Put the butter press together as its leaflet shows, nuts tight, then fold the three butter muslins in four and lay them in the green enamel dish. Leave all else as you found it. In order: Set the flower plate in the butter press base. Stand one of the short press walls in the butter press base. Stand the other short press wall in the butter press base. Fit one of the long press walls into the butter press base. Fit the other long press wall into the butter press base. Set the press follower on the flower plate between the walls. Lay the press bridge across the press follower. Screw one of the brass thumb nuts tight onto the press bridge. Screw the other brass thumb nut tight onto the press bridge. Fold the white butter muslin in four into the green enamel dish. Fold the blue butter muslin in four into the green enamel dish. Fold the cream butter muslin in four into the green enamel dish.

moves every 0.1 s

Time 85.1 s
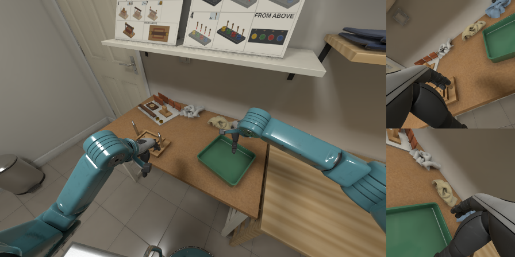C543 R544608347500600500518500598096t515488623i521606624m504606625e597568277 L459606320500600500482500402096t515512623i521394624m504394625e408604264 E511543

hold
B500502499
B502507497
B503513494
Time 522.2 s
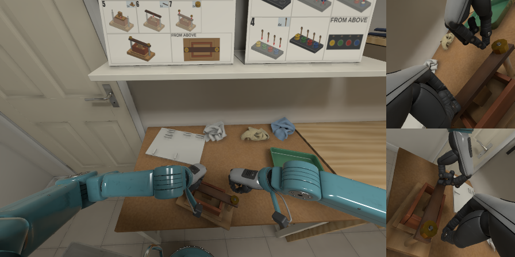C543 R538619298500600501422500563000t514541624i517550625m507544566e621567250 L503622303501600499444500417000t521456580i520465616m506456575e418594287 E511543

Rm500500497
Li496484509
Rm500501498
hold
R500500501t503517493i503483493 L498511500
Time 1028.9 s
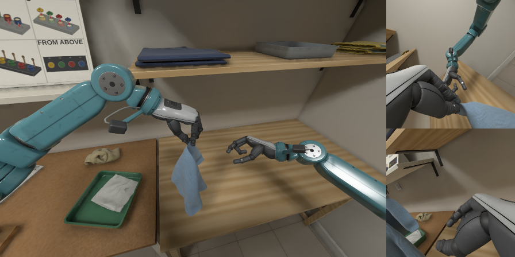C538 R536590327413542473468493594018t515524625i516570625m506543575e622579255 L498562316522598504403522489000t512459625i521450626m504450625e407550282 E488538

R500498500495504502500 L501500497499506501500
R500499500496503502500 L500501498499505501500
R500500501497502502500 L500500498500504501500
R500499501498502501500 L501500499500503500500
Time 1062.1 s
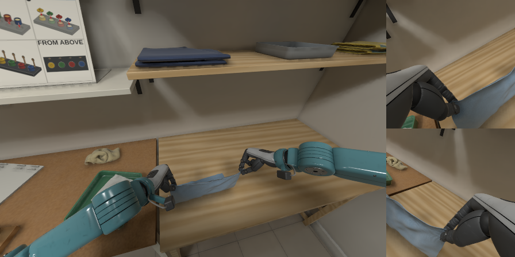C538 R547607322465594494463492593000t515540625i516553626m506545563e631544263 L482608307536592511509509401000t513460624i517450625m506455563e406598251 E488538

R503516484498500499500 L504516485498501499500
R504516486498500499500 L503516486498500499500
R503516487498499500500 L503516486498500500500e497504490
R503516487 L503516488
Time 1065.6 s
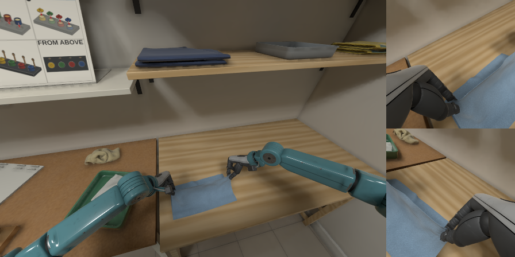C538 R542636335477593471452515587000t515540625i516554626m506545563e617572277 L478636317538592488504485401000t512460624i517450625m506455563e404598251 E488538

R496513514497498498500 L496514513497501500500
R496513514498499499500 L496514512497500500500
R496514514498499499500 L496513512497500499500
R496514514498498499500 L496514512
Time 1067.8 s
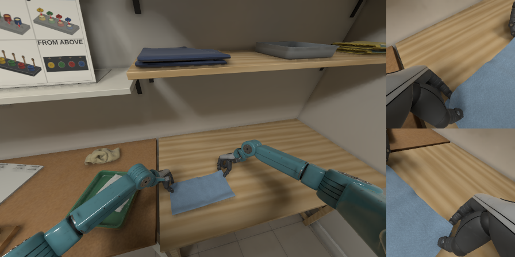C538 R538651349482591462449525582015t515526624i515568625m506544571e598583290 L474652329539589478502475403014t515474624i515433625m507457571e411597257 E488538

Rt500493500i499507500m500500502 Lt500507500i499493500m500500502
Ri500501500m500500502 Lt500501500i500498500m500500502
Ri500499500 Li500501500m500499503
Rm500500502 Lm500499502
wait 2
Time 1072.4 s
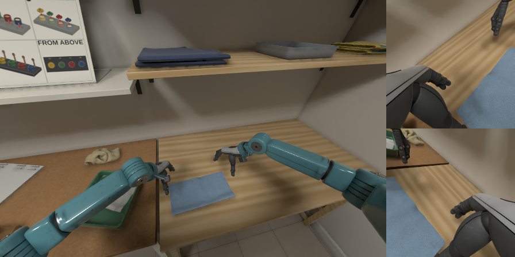C538 R537634347484596479443508582096t515488623i521604625m504606626e608576286 L473634329526596491495492400096t515512623i521396625m504394625e405592259 E488538

R495499494501496500500t500514502i500490501m500490500 L500500501501504500500t500491502i500510501m500510500
R492499490501494499500t500515501i500489500m500489500 L500499502501506501500t500488501i500510500m500512500
R490499486502492499500t500511500m500489500 L501499502502508502500t500487500i500507499m500512500
R486498483502490499500t500508499i501493499m500488500 L501499503502511502500t500490500i500507499m500512500
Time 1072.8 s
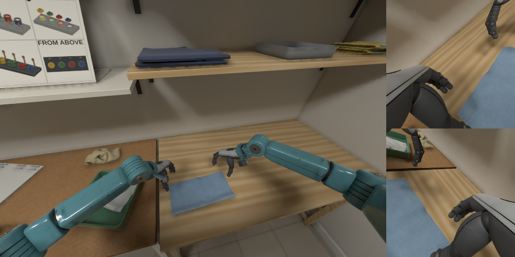C538 R533634342487597480435507576072t515505625i521592625m504593626e608576286 L473634329523597490485494401074t515498625i521408626m504408625e405591260 E488538

R484497481502488499500t500509500i500489500m500488500 L501498504502512502500t500490500i500511500m500512500
R481497479503486499500t500505500i500490500m500490500 L501497504503513502500t500499500i501500500m499500500
R480498477503486499500t500504500i500495500m500495500 L501498503503515502500t500491500i500504500m500501500
R479498477503486499500m500499500e495500505 L501498503503515502500t500500499i500502500m500503500
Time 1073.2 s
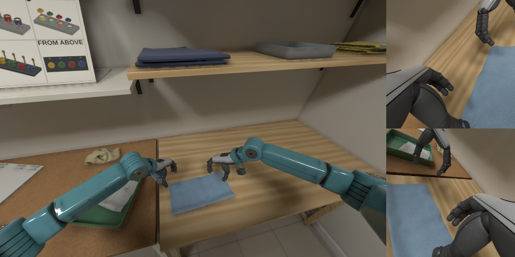C538 R526633333492598482422505562055t515512625i521582625m504582626e607577286 L473633331517598490465497406061t515490625i521414626m504413625e404588262 E488538

R478497479503485499500t501512499i500493500m500497499 L501498503503515502500t500497500
R478497481503485499500t500499500i500499500m500499500 L501498503503515502500t500498500i500504500m500505500
R478498481503485498500t500508499i500493499m500496499 L501498503503514503500t500488499i500507499m500503499
R478497482503485498500t500496500i500502500m500501500 L502497502503514503500t500499500i500501500m500502500
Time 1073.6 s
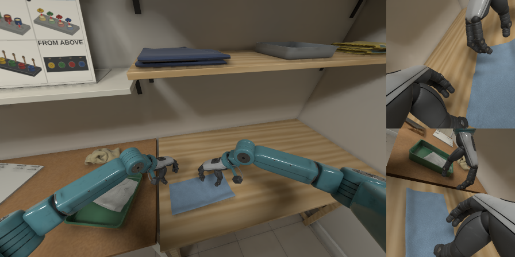C538 R516632325499599486410505543045t515517624i521576625m504579625e603578289 L473632333512599492446499416049t515484624i521421625m504419625e403585265 E488538

R477497483503485499500t500497500m500501500 L502498501503515502500t500495500i500504500m500503500
R477498485503486499500 L502498501503515502500t500504500i500499500m500500501
R476498486503486499500i500502500 L501498500503515501500t500502500m500499500
R476498486503486500500 L501498500503515501500m500499500
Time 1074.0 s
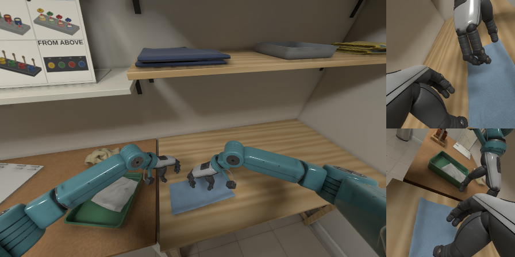C538 R506631319503600490403505523052t515513624i521580625m504581625e597581293 L474631333508600494428501430051t515486624i521421625m504420626e403582267 E488538

R476498487502486501500 L501498500503515501500i500499500
R476498487502486501500 L502497500503515500500
R476498488503486500500 L502498500503515500500
R476499488503486500500 L501498500503515500500
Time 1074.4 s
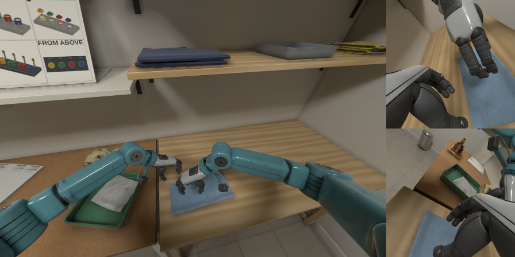C538 R496630313504600495400504502052t515513624i521580625m504581625e588583297 L475630333506600497415504448051t515486624i521420625m504420625e404581269 E488538

R476498489503487500500 L501498500503515501500
R476499490502487501500 L502497499502514501500
R478499491502488501500 L502498499502513500500
R481499493502490500500 L501498500502511500500
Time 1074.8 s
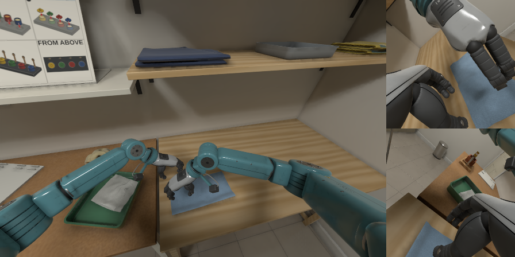C538 R487629309503600499401503484052t515513624i521580625m504581625e579584300 L475630333505600499406505466051t515486624i521420625m504420625e406580271 E488538

R484499494502492500500 L501498500502509500500
R488499496501493500500 L501499500502507501500
R491499497501495500500 L501500499501505501500
hold
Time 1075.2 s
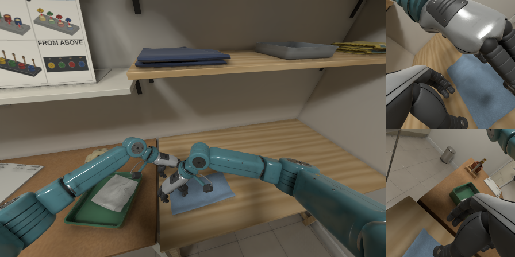C538 R482629308504600501403504475052t515513624i521580625m504581625e573584302 L476629333504600501403504475051t515486624i521420625m504420625e407579272 E488538

hold
hold
R500503500 L500502500
R500509500e500513499 L499509500e502515499
R500517500499500500500e499525499 L500518500e503530498
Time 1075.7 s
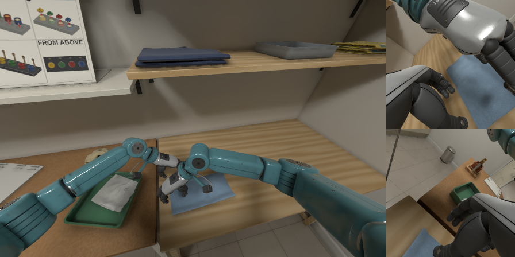C538 R482630308504600501403504476052t515513624i521580625m504581625e572585301 L475630332504600501403504475051t515486624i521420625m504420625e408580271 E488538

R500524501e499532499 L500526500499500500500e504538498
R499528501e499532498 L500528501e505537498
R500524500e499529500 L500524500e503533499
R500520500e500527501 L500520500e500530500
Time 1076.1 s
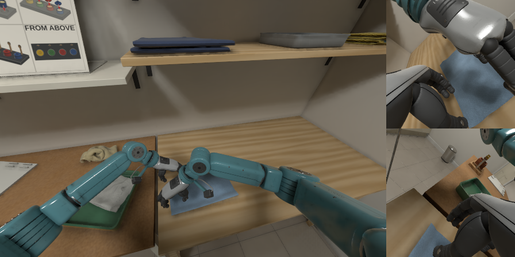C538 R482631304504600500403504475052t515513624i521580625m504581625e573588297 L476631329504600500403504475051t515486624i521420625m504420625e410586267 E488538

R500520500e500527502 L500520500e500529500
R500519500e500526502 L500518500e500529500
R500513500e500524504 L500512500e499527502
R500504499501500500500e500514502 L500504500501500500500e500516501
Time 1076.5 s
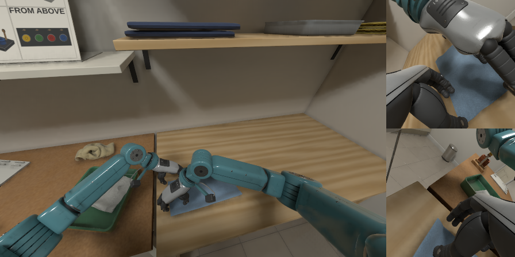C538 R483629300504600500403504475052t515513624i521580625m504581625e573590295 L477630325504600500403504475051t515486624i521420625m504420625e411589264 E488538

R500500500
hold
hold
hold
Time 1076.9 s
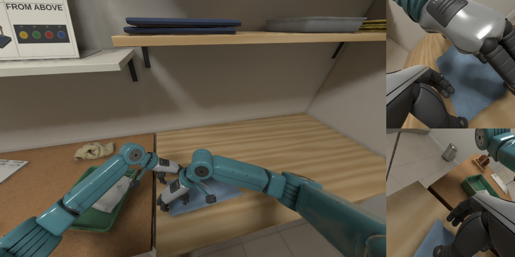C538 R483629300504600501403504476052t515513624i521580625m504581625e573591294 L477629325504600501403504475051t515486624i521420625m504420625e411590263 E488538

R500502500 L500502500
R500506499 L500506500
R499512500 L501509500
R499513500 L501508500
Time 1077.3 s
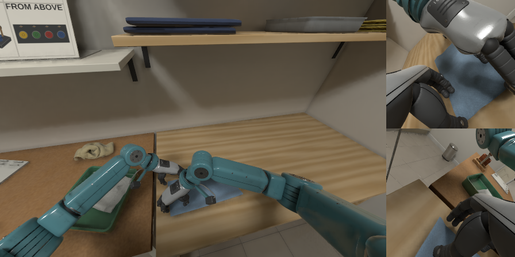C538 R483631300504600501403504475052t515513624i521580625m504581625e573591294 L477631325504600501403504475051t515486624i521420625m504420625e411590263 E488538

R499511500 L500505500
R500508500
R501506500
L500502500
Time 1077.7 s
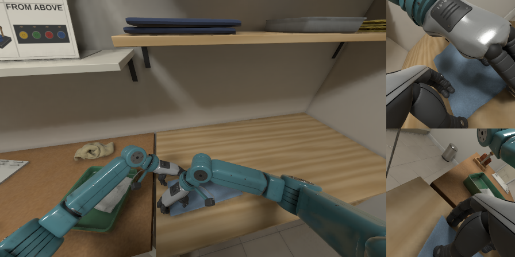C538 R482633300503600501403503475051t515513624i521579625m504580625e573592293 L477632325504600501403504475051t515486624i521420625m504420625e412591263 E488538

R501504500500500499500
L500502500
R501503500i500502501
L500502501
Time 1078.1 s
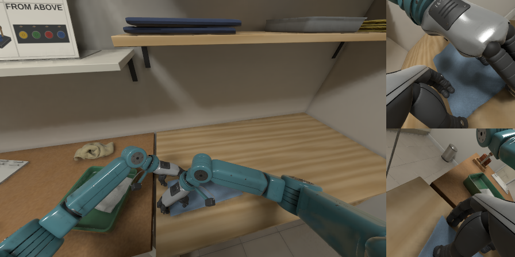C538 R483633300502600501403502475051t515513624i521579625m504580625e573592293 L477633325504600501403504475051t515486624i521420625m504420625e412591263 E488538

Ri500503501 L500502501
Ri500503500 L500502500
hold
R501503500i500504500 L500502500
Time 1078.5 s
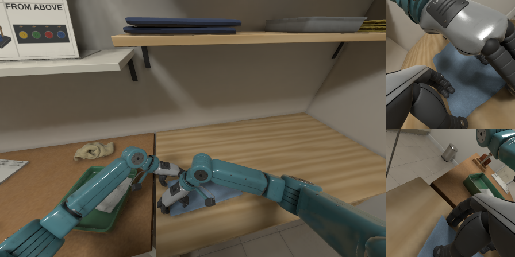C538 R483633300502600501403503475052t515513624i521579625m504581625e573592293 L477633325504600501403504475052t515486624i521420625m504420625e412591262 E488538

hold
L500502500
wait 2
Ri500504500m500499500
L500503500499500500500
R501503500500500500500 L500503500499500502500
L500502500
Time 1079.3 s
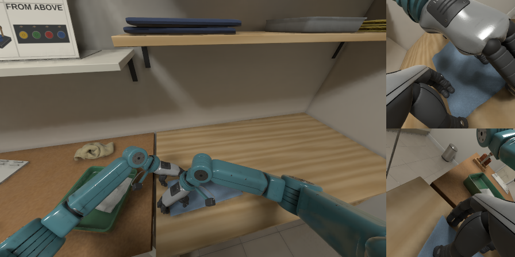C538 R483633300502600501403502475052t515513624i521580625m504580625e573592293 L477633325503600501403503475052t515487624i521420625m504420625e412591263 E488538

L500502500500500501500
R500503500
hold
Rm499500501 L499503500
hold
Ri500503501
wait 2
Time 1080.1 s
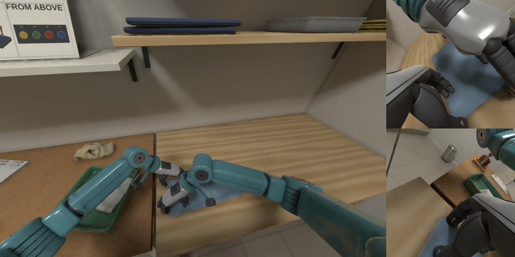C538 R483633300501600501403502475053t515513624i521582626m504580626e574592293 L477634325502600501403502475052t515487624i521420625m504420625e412591263 E488538

Rm500501500 Lm500499500
Ri500501500
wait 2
Rt500504500i500498500m500496500 Lt500497500i500503500m500503500
R501504500500500500500t500505500i500495500m500495500 Lt500495500i500505500m500505500
Rt500505500m500495500
R502503501500500500500t500504500i500495500m500495500 Lt500495500i500505500m500505500
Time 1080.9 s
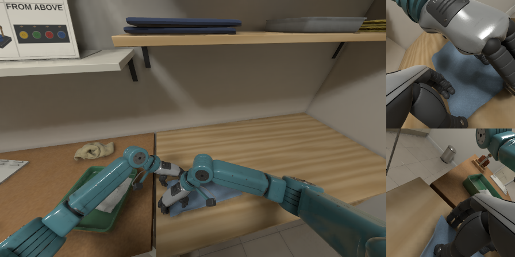C538 R483633300500600501403500475047t515516624i521580626m504576625e574593292 L477634325502600501403502475047t515485624i521424625m504423625e413591263 E488538

Rt500504500m500495500 Li500505500m500505500
Rt500504500i500494500m500495500 Lt500495500i500505500m500505500
Rt500504500i500494500m500495500 L500502500i500505500m500505500
Rt500504500i500494500m500495500 Lt500495500i500505500m500505500
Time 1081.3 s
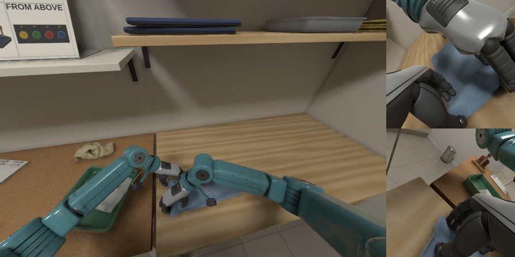C538 R483633300500600501403500475039t515519624i521576626m504570625e574593292 L477633325502600501403502475039t515483624i521429625m504429625e413591263 E488538

Rt500504500i500493500m500495500 L500503501t500495500i500505500m500505500
Rt500505500i500493500m500494500 Lt500495500i500505500m500505500
Rt500505500i500492500m500494500 Lt500494500i500505500m500505500
Rt500505500i500492499m500494500 Lt500494500i500505500m500505500
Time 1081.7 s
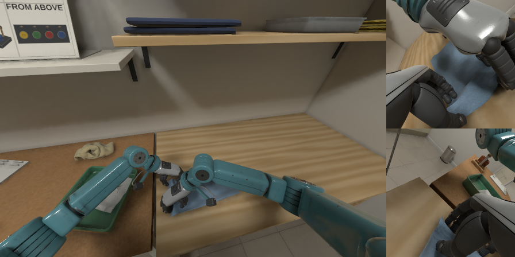C538 R483633300500600501403500475029t515523625i521571626m504563626e574593292 L477633325502600501403502475031t515480625i521434625m504435625e413591264 E488538

Rt500505500i500491499m500494500 L500502500t500493500i500505500m500505500
Rt500505500i500492499m500494500 Lt500493500i500506500m500505500
Rt500505500i500494500m500494500 Lt500493500i500506500m500505500
Rt500506500i500495500m500494500 L499503500t500493500i500506500m500505500
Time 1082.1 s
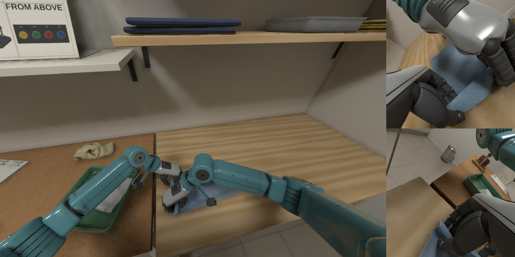C538 R483633300501600501403501475016t515527625i521562625m504556626e574593293 L477633325502600501403502475018t515474625i521441626m504441625e413591263 E488538

Rt500506500i500495500m500494500 Lt500493499i500506499m500505500
Rt500507500i500494500m500494500 L499503500499500501500t500492499i500507499m500505500
R500503500t500507499i500494500m500494499 Lt500492499i500506500m500505500
Rt500503499i500494500 Li500505500m500505500
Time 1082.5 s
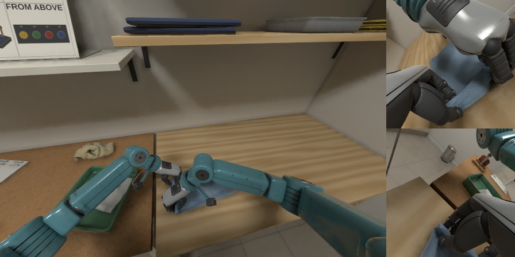C538 R483633300501600501403501475007t515531625i521555626m503550626e574592293 L478633325501600500403501476005t515467625i521447626m504447625e413591264 E488538

Ri500494499m501497499 L499503500500500500500t500494500i500506499m500505500
Ri500493499m501498499 Lt500494500m500505500
Rt501510498m501496498 Lt500495500
Rt502521493i499490495m501492496 Lt501485495i499510496m500504497
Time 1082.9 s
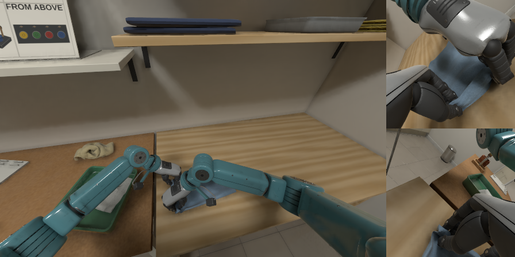C538 R483633300500600501403501475004t515530625i521549625m504550626e574593293 L478633325502600500403502476000t515465626i521449626m504451626e413591264 E488538

Rt503532488i498484492m501489494 Lt502474490i498518492m501508495
Rt503533486i498484491m501487493 Lt504467485i497523489m501511494
hold
hold
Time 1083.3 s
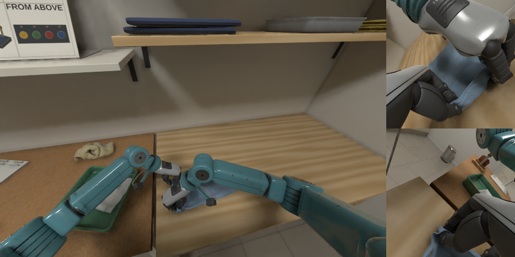C538 R483633300500600501403501475000t516534624i520548624m504548625e574593293 L478633325502600500403502476000t515464625i521451625m504454625e413591264 E488538

Ri499483491 Lm501508495
R501502499
R501501499i499482491 L498501500
R501498500 L498499500
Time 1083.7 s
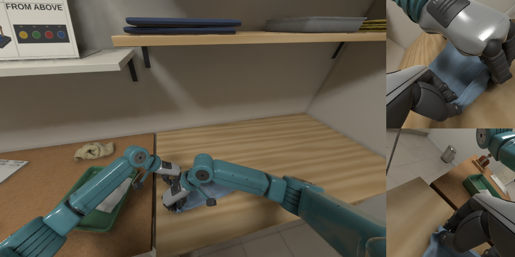C538 R483633300500600501403501475000t516534624i521549624m504547625e574593292 L478633325502600500403502476000t516464625i521451625m507454625e413591264 E488538

R500495500t503531486 L498496501
R500492500 L499493501
R500490499 L499489501
R500488499 L499488500
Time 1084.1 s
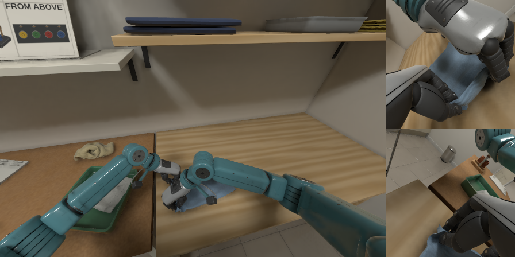C538 R483630300501600501403501475000t515535624i520548625m504547625e574591293 L477630325501600500403501476000t516464625i521451625m507454625e412590264 E488538

R498487500500501499500 L498488500500500498500
R496488500500501498500 L497488500501501497500
R495489499500501498500 L495488499501501497500
R494489499499501498500 L494489499
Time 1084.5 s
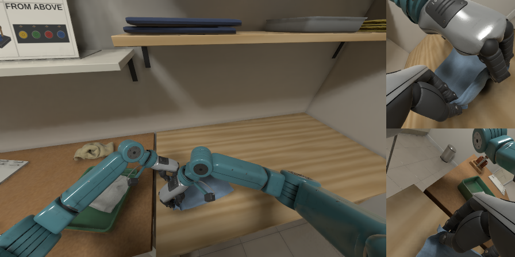C538 R482625300503600501403503476000t515535624i520548625m504547625e572590295 L476625325504600501403505476000t516464625i521451625m507454625e410589264 E488538

R493488499500501498500 L493489499500500498500
R492488499500501498500 L493489500501501497500
R492489499 L493489499501501497500
R493489499500501499500 L494489499501501497500
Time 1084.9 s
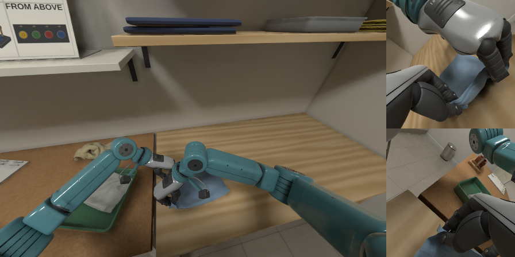C538 R478620300505600501403505477000t515535624i520548625m504547625e567588298 L473620324508600502403508477000t516464625i521451625m507454625e407588263 E488538

R494489499500502498500 L494489499500501497500
R493489499 L493490499500501497500
R493490499500501499500 L493489500501501497500
R493490499500501499500 L494490499501502497500
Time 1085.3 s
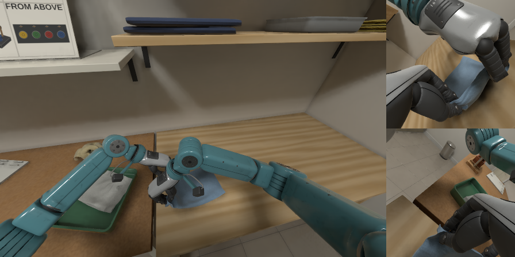C538 R476615299507600501402507479000t515535624i520548625m504547625e563586300 L471615324513599503403513478000t516464625i521451625m507454625e405587262 E488538

R494491499500501499500 L494491500500502497500
R495492500501501499500 L495493500500501498500
R496494500 L496495500500500498500
R497496499 L497496500
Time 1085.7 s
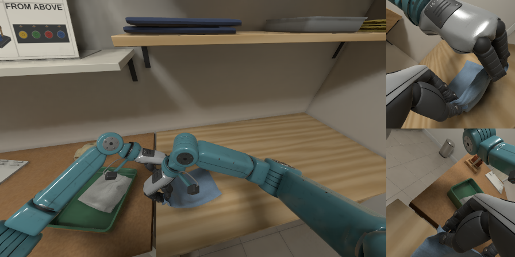C538 R473612299509600501402509480000t515535624i520548625m504547625e560584301 L469612324516599503403517480000t516464625i521451625m507454625e403586261 E488538

hold
hold
hold
R500498500500501500500 L500498500500501499500
R499496501500502500500 L500496501501502499500
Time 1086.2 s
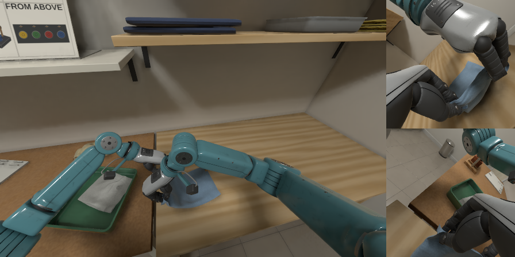C538 R473611299509600501402509481000t515535624i520548625m504547625e559584302 L469611324517598503403517480000t516464625i521451625m507454625e403586261 E488538

R498493502500502501500 L499493502501502498500
R497490502500502501500 L499490503500503498500
R497488502500503501500 L498488504500504497500
R497488503500504501500 L499487504501504496500
